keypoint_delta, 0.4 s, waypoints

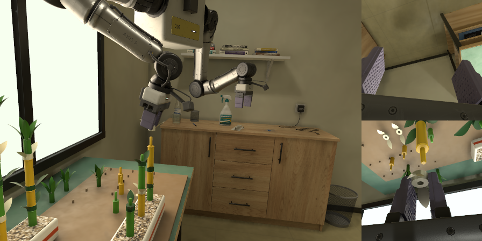R -84 141 706, -28 96 10, -32 1 -95, 20. L 322 132 1240, 0 100 0, -60 0 -80, 94. Base. Camera 441, 1 18 98, 100 -4 0

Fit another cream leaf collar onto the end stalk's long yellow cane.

R499511494494500481507499519 L500500500 B500500500
